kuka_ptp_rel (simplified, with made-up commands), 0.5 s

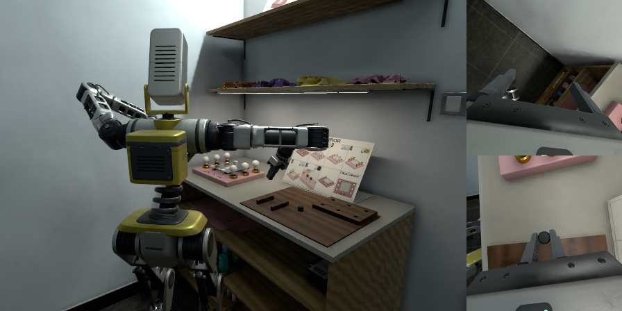R joints 86 93 -99 110 -73 53 -42, 395 -369 96, 32 41 -85, 78 -63 -1, 22. L joints 138 44 -144 122 -85 74 -47, 392 286 169, 12 32 -94, 94 -34 0, 110. Torso joints 388. Base. Camera -902 -377 493, 96 14 -22, 15 -99 -1

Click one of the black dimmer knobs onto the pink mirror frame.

R: PTP_REL {A1 4.14, A2 -19.24, A3 1.37, A4 -2.41, A5 -4.52, A6 1.84, A7 13.82}
R: GRIP(0.0)
L: PTP_REL {A1 -0.15, A2 -0.03, A3 -0.08, A4 0.03, A5 -0.17, A6 -0.16, A7 0.12}
SET_torso({t1 1.2})
